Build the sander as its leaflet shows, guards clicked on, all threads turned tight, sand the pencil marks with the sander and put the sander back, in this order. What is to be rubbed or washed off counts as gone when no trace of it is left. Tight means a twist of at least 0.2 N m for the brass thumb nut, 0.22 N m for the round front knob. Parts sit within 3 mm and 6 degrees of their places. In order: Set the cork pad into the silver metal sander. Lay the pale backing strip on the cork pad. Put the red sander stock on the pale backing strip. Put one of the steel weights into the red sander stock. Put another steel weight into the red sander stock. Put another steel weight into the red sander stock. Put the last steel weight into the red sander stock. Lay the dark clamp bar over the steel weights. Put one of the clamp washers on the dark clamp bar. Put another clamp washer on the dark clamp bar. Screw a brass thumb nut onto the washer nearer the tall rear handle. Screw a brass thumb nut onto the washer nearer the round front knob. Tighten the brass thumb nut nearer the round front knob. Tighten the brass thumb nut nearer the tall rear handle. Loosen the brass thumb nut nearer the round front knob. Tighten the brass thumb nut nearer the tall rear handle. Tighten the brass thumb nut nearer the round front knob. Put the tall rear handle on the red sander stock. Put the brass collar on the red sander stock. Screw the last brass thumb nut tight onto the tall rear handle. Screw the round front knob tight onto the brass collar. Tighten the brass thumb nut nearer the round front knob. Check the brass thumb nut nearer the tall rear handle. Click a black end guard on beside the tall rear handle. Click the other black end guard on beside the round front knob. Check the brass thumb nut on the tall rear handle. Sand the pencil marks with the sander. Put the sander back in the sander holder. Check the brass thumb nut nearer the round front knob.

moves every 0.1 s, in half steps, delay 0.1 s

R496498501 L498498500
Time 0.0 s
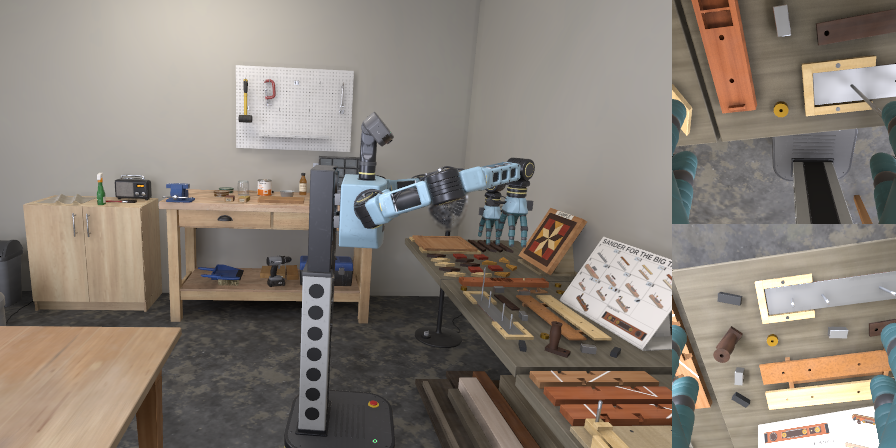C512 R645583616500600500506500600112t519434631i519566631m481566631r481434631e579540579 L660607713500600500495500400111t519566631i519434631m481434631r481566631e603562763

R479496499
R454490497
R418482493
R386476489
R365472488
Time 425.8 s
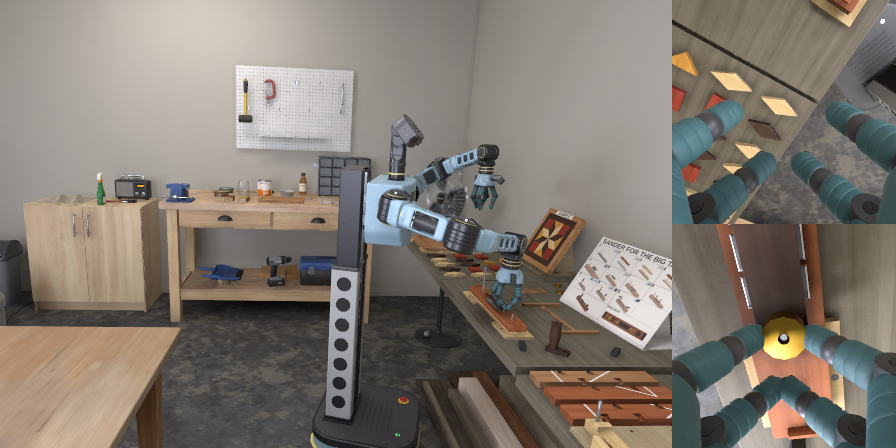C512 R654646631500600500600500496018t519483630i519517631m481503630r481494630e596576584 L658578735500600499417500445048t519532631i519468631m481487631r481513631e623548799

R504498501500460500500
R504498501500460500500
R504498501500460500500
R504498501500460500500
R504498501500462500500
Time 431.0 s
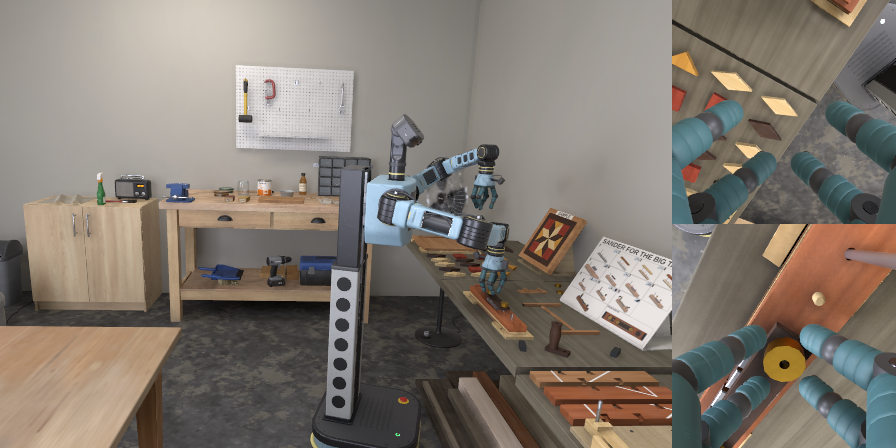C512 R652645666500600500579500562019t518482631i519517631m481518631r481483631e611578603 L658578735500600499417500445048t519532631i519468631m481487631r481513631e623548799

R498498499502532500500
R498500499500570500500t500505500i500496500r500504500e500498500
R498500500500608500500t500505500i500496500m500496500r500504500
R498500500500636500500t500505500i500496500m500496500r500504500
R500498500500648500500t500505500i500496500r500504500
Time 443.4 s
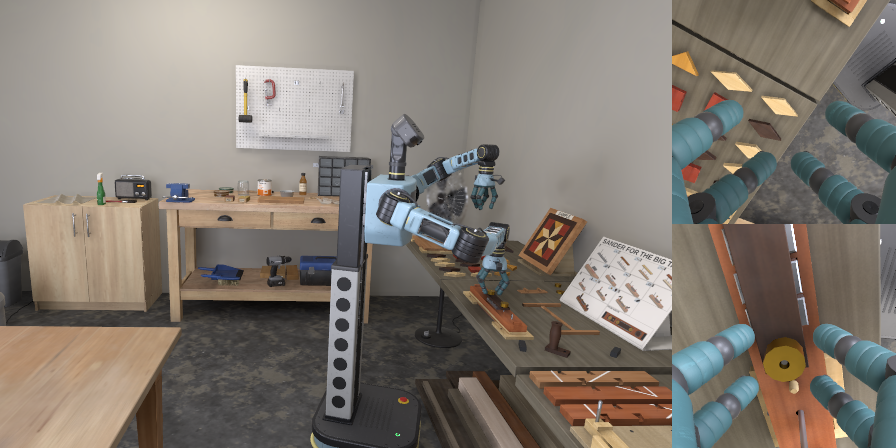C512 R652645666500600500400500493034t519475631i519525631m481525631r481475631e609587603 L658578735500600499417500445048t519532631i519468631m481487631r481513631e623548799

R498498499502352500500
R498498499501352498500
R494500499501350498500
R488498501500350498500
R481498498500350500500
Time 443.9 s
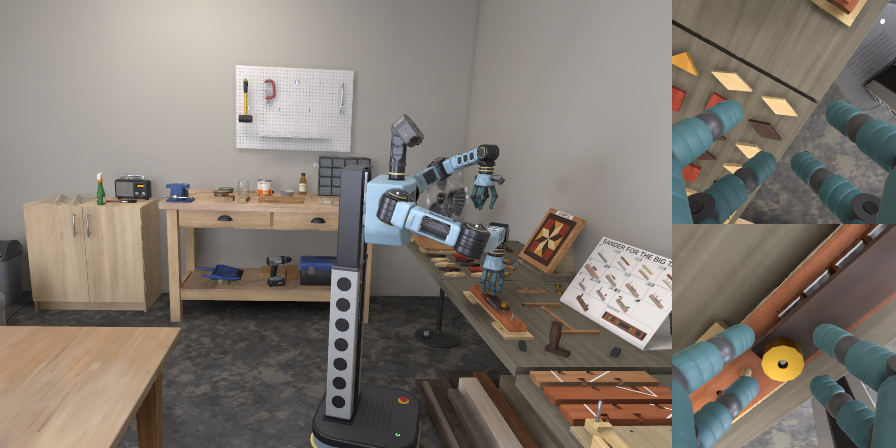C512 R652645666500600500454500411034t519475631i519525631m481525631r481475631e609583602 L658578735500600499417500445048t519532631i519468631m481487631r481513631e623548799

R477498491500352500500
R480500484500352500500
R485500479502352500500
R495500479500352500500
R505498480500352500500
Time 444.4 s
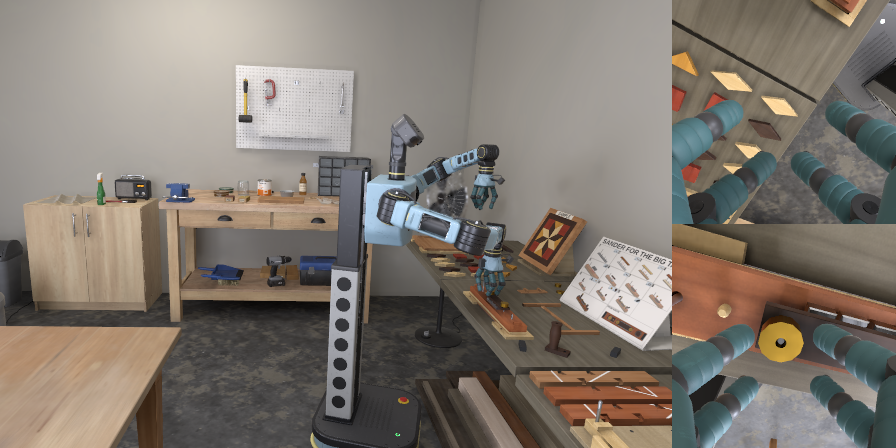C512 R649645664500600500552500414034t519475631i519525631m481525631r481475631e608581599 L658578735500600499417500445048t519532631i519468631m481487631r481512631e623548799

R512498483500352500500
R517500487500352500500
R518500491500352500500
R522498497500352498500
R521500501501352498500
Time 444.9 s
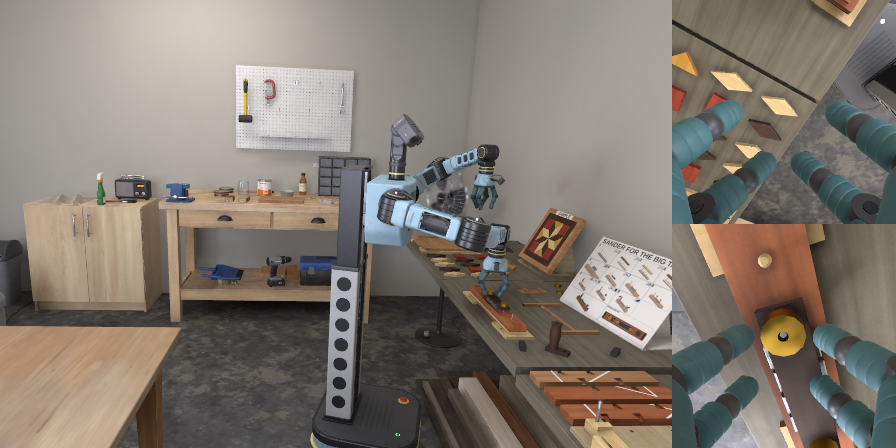C512 R652645661500600500600500498034t519475631i519525631m481525631r481475631e609578599 L658578735500600499417500445048t519532631i519468631m481487631r481513631e623548799

R520504505502350500500
R516506506500374500500
R510504506500418500500
hold
hold
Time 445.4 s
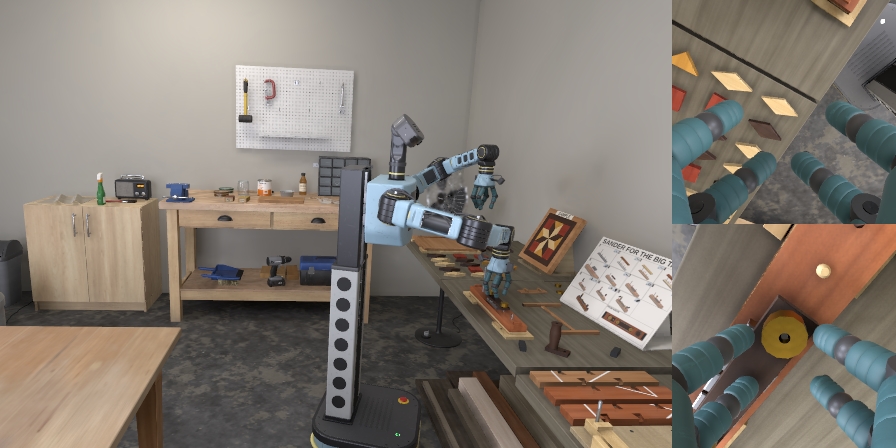C512 R656646662500600500574500567034t519475631i519525631m481525631r481475631e610577602 L658578735500600499417500445048t519532631i519468631m481487631r481512631e623548799

hold
hold
Rt500506500i500495500m500495500r500504500
hold
Rt500506500m500495500r500504500
Rt500506500i500495500m500495500r500504500
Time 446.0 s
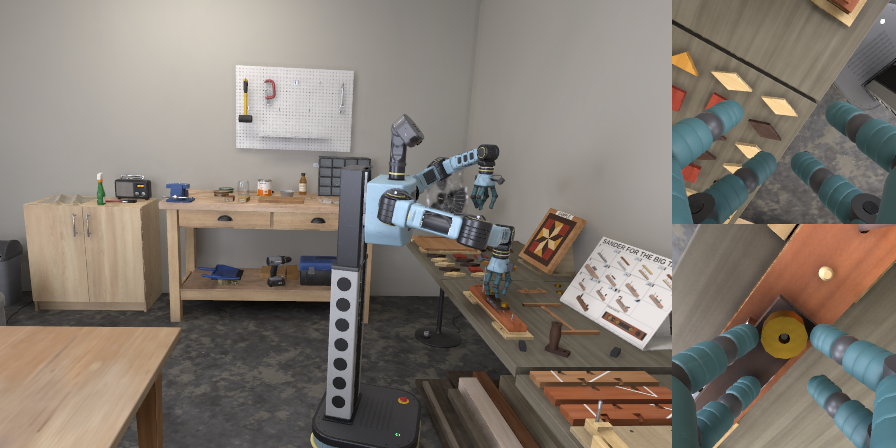C512 R656646662500600500573500568025t519480631i519522631m481521631r481478631e610577602 L658578735500600499417500445048t519532631i519468631m481487631r481512631e623548799

Rt500504500i500495500m500495500r500504500
Rt500501499i500498500m500495500r500504500
Rt500500499i500501500m500495500r500504500
Rm500495500r500504500
Rm500495500r500504500
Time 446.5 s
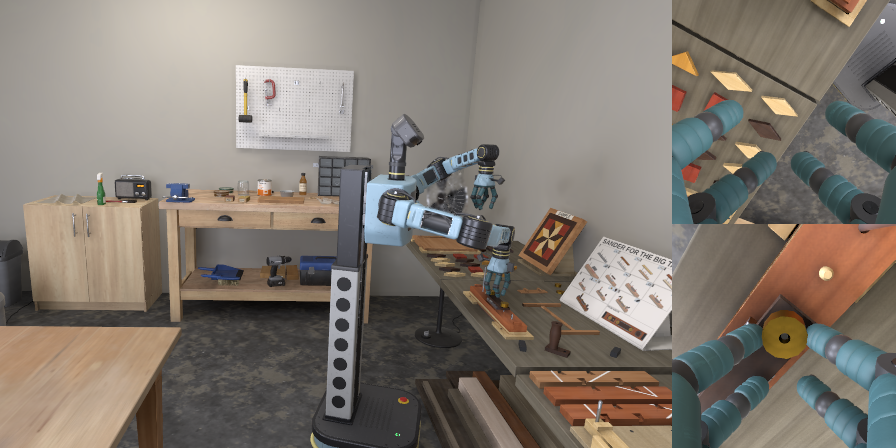C512 R656646662500600500573500568023t519481631i519520631m481515631r481483631e610577602 L658578735500600499417500445048t519532631i519468631m481487631r481513631e623548799

Rm500495500r500504500
Rm500495500r500504500
Rm500495500r500504500
Rm500495500r500499500
Ri500498500m500499500r500501500
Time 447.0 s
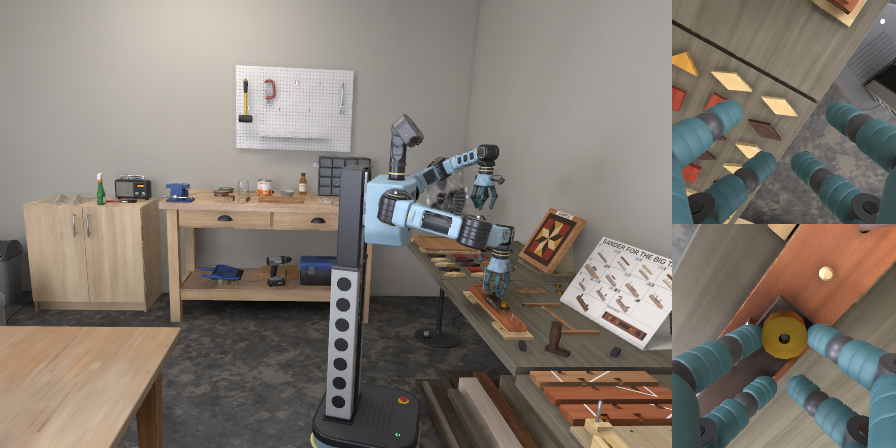C512 R656646662500600500573500568024t519481631i519521631m481508631r481489631e610577602 L658578735500600499417500445048t519532631i519468631m481487631r481512631e623548799

Rt500512496i500482494m500485492r500515493
Rt500522490i500467484m500472481r500530482
Rt500529485i500459474m500465471r500537473
Rt500527485m500467473r500534474
Rt500527485i500460474m500467473r500534474
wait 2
R498498499500506500500
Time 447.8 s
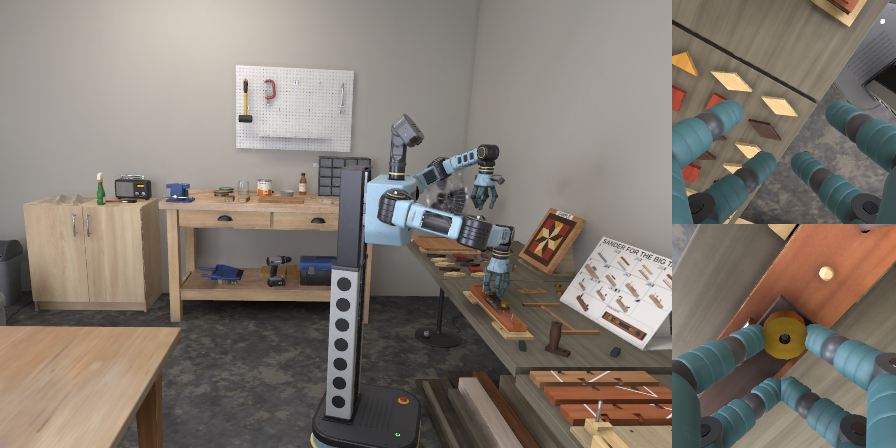C512 R656646662500600501573500568018t519484630i519518631m481503629r481493629e610577602 L658578735500600499417500445048t519532631i519468631m481487631r481512631e623548799

R498498499500512500500
R495498497500520500500
R495498497500524500500
R495498497500528500500
R493498496500532500500
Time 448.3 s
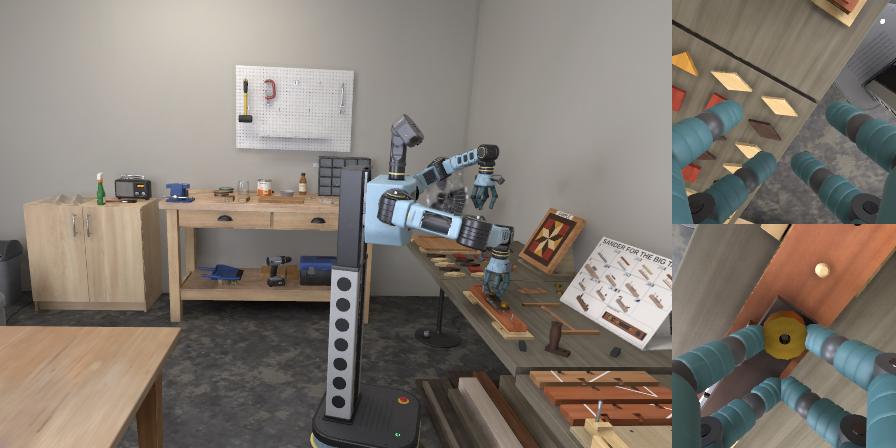C512 R655646662500600501581500559018t519484630i519518631m481503629r481493629e610578601 L658578735500600499417500445048t519532631i519468631m481487631r481512631e623548799

R493498496500536500500
R493498496500540500500
R493498496500542500500
R491498496500542500500
R491498498500542500500
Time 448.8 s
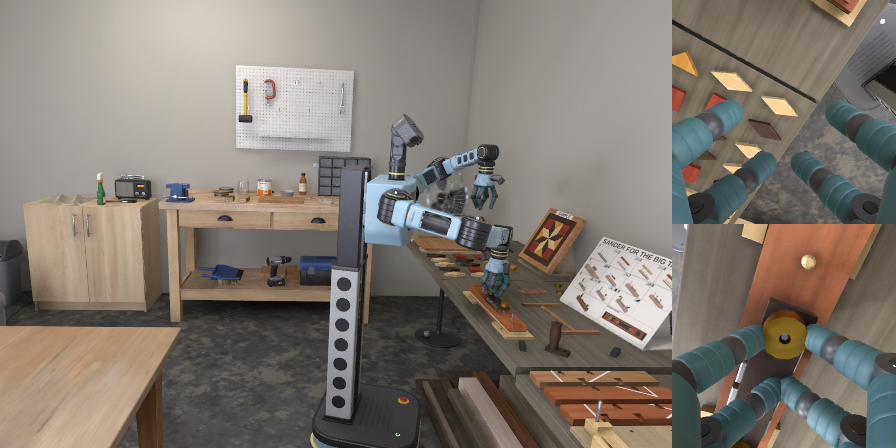C512 R654646661500600500593499536018t519484630i519518631m481503629r481493629e609578600 L658578735500600499417500445048t519532631i519468631m481487631r481513631e623548799

R491498498500542500500
R491498498500542500500
R491498498500542500500
R491498498500542500500
R491498498500542500500
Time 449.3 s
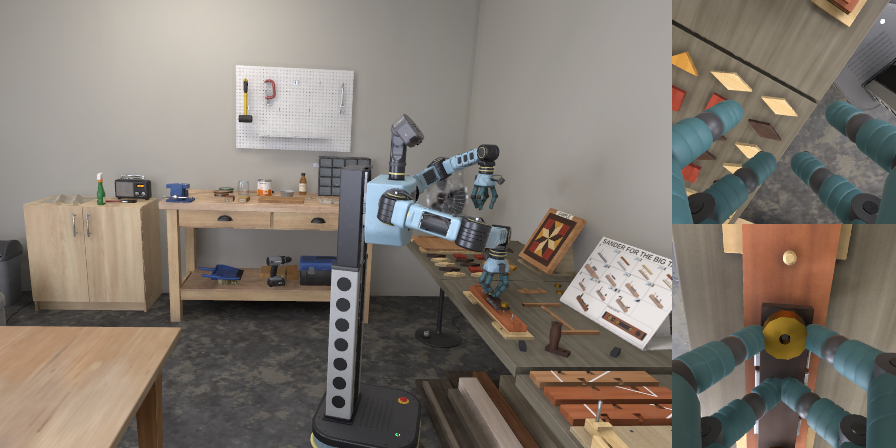C512 R653646661501600500600499508018t519484630i519518631m481503629r481493629e609579599 L658578735500600499417500445048t519532631i519468631m481487631r481512631e623548799

R492498500500544500500
R492498500500544500500
R492498500502544500500
R492498500502542500500
R492498500502542500500
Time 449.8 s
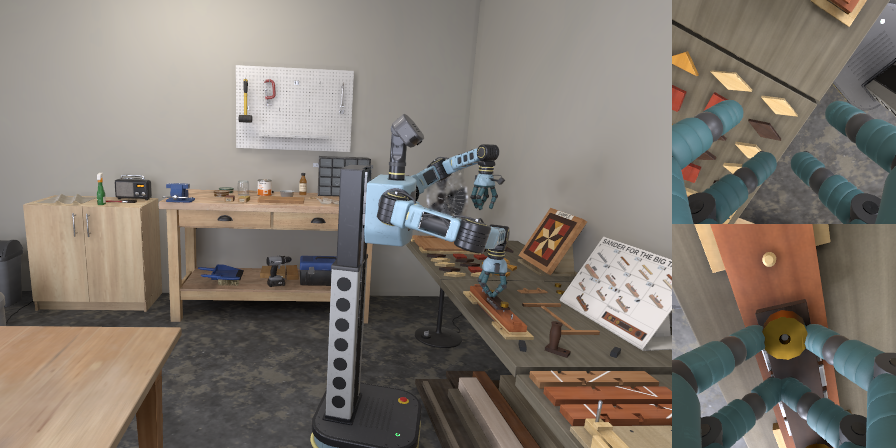C512 R651646661501600500598499479018t519484630i519518631m481503629r481493629e608579599 L658578735500600499417500445048t519532631i519468631m481487631r481513631e623548799

R492496502500542502500
R492496502500542502500
R492498502500542500500
R492498502500542500500
R492498502500542500500
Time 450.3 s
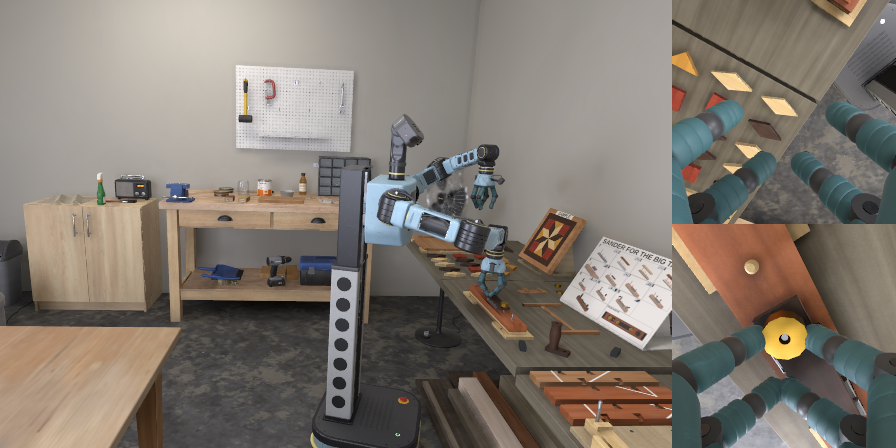C512 R650646662501600500588499452018t519484630i519518631m481503629r481493629e608580599 L658578735500600499417500445048t519532631i519468631m481487631r481513631e623548799

R493498504500542500500
R493498504502544500500
R493498504502544500500
R493498504502544500500
R493496504500542500500
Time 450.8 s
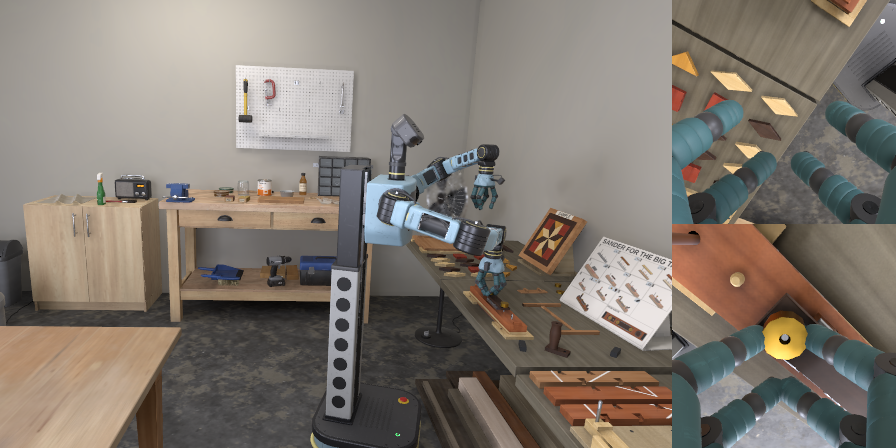C512 R649646663501600500570500429018t519484630i519518631m481503629r481493629e607581599 L658578735500600499417500445048t519532631i519468631m481487631r481513631e623548799

R495496503500540500500
R497496503500528500500t500526487i500460473
R496498501
hold
hold
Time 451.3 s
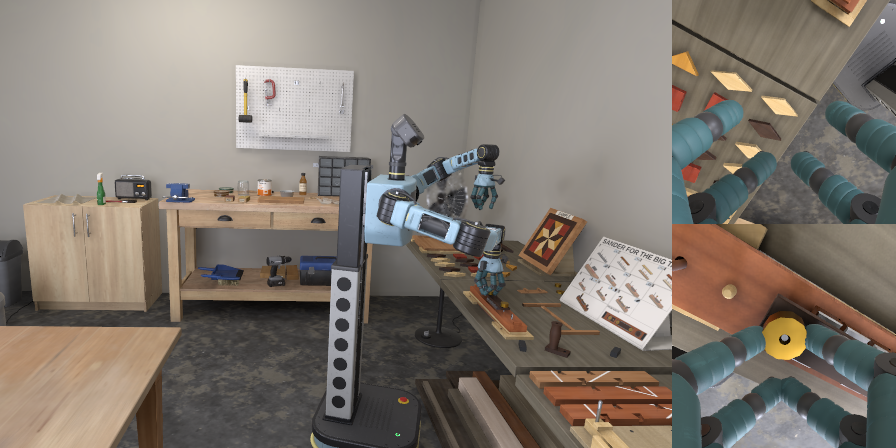C512 R648646663501600500556499417018t518484630i519518631m481503629r481493629e608582599 L658578735500600499417500445048t519532631i519468631m481487631r481512631e623548799

hold
Rt500520491i500467482m500474481r500527482
Rt500507498i500488496m500490495r500510496
Rt500499500i500501500m500501500r500499500
R498498499500502500500t500497500i500503500m500503500r500497500
R498498499t500495500i500505500m500505500r500495500
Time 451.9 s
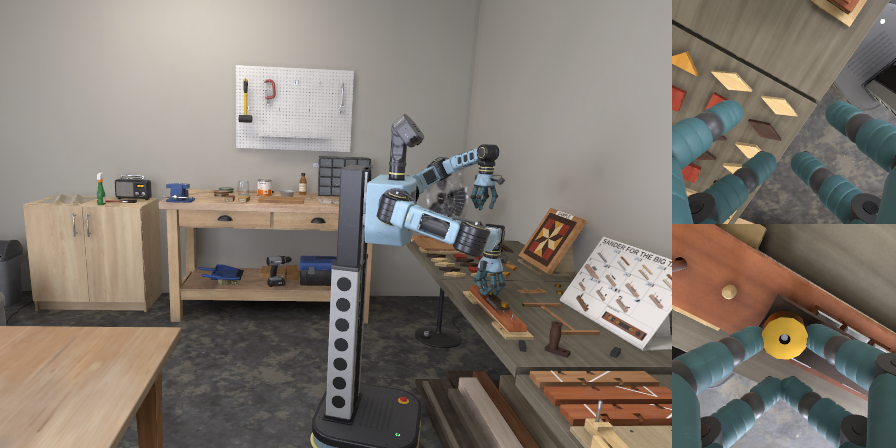C512 R648646663501600500556499417023t518481631i519520631m481505630r481491630e608582599 L658578735500600499417500445048t519532631i519468631m481487631r481513631e623548799

Rt500490500i500509500m500517501r500487501
Rt501491500i500507500m500518501r500486501
Rt501498500i500502500m500515501
Rr500493501
hold
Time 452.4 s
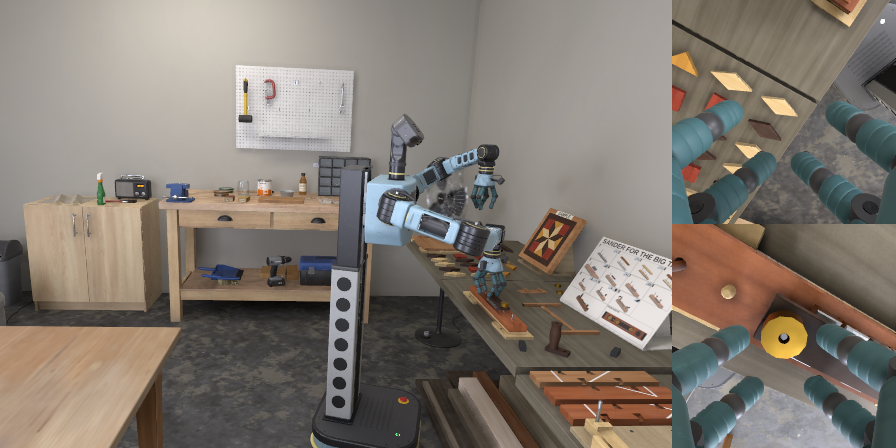C512 R648646663501600500556499417036t519474631i519526631m481523631r481477631e608582599 L658578735500600499417500445048t519532631i519468631m481487631r481513631e623548799

Rm500502501
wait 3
R504498493502454500500
R510498489502408500500
R515498486500372500500
R520498489500358500500
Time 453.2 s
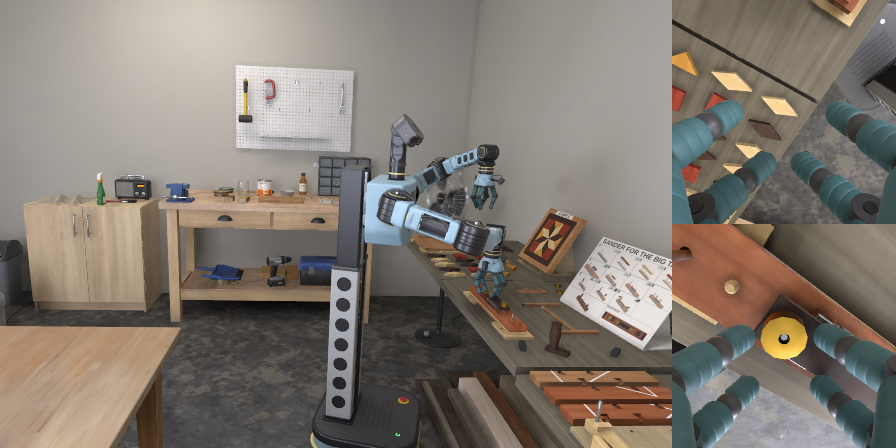C512 R649646663501600501576500435034t519475631i519525631m481525632r481476631e608580599 L658578735500600499417500445048t519532631i519468631m481487631r481513631e623548799

R521498493500354500500
R522498497500352500500
R521498501500350498500
R519498503500358498500
R514500505500396498500
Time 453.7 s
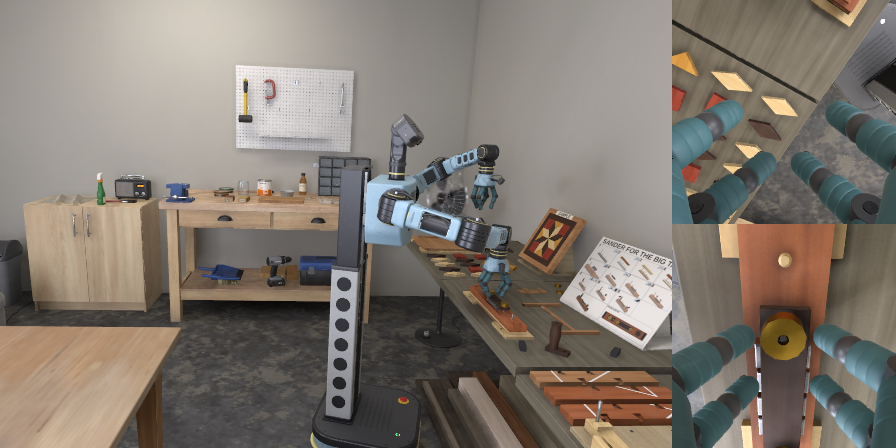C512 R654646662500600500596500529034t519475631i519525631m481525632r481475631e609578601 L658578735500600499417500445048t519532631i519468631m481487631r481512631e623548799

R507500502500440500500
hold
hold
R498498499
hold
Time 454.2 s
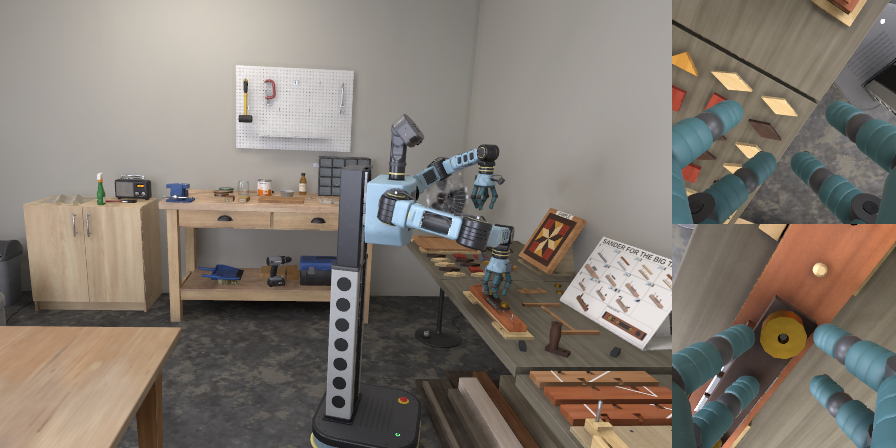C512 R655646662500600500579500561034t519475631i519525631m481525632r481475631e610578602 L658578735500600499417500445048t519532631i519468631m481487631r481513631e623548799

Rt500504501i500495500m500494500r500505500
hold
Rt500504501i500495500m500494500r500506500
Rt500506500i500495500m500494500r500506500
Rt500506500i500495500m500494500r500505500
Rt500504500i500495500m500494500r500505500
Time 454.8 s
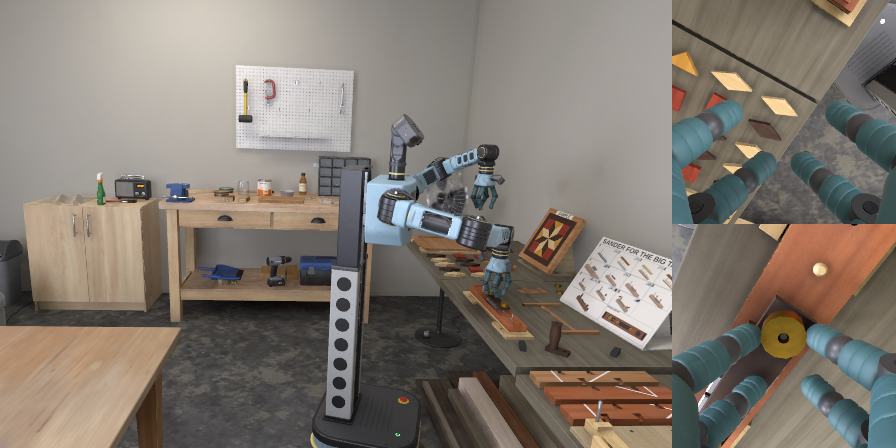C512 R655646662500600500579500561023t519481632i519520631m481518632r481482631e610578602 L658578735500600499417500445048t519532631i519468631m481487631r481512631e623548799

Rt500501500i500499500m500494500r500505500
Rt500500499i500500499m500494499r500505500
Rm500494499r500505500
Rm500494500r500505500
Rm500495500r500505500
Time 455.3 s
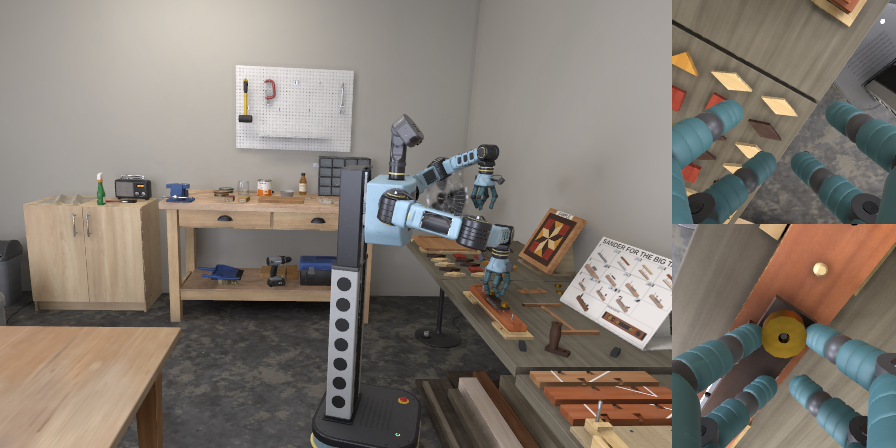C512 R655646662500600500579500561023t519481632i519520631m481509631r481489631e610578602 L658578735500600499417500445048t519532631i519468631m481487631r481512631e623548799

Rm500495500r500506500
Rt500506498i500493498m500493497r500507497
Rt500517493i500476490m500479487r500522487
Rt500526487i500463479m500467474r500534474
Rt500528485i500460475m500464470r500536470
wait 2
R498498499500506500500
